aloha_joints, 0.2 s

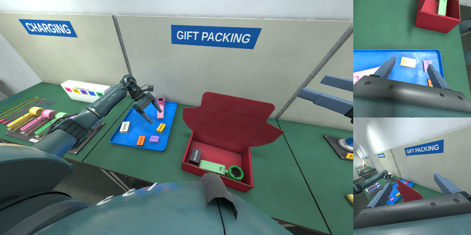R joints 21 28 26 133 -97 79 -12, 425 -234 1212, 70 71 -8, 71 -70 -1, 110. L joints 48 40 -36 70 -91 95 -82, 519 246 912, -9 -60 -80, -99 16 0, 83. Torso joints 422. Base. Camera 108 21 1352, 69 18 -70, 26 -97 0
[0.834, 0.691, -0.624, 1.229, -1.582, 1.661, -1.429, 0.76, 0.363, 0.497, 0.453, 2.329, -1.688, 1.373, -0.206, 1.00, 0.422, 0.000, 0.000, 0.000]

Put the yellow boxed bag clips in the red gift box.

[0.837, 0.661, -0.641, 1.139, -1.602, 1.636, -1.495, 0.76, 0.363, 0.497, 0.454, 2.329, -1.687, 1.374, -0.206, 1.00, 0.422, 0.000, 0.000, 0.000]
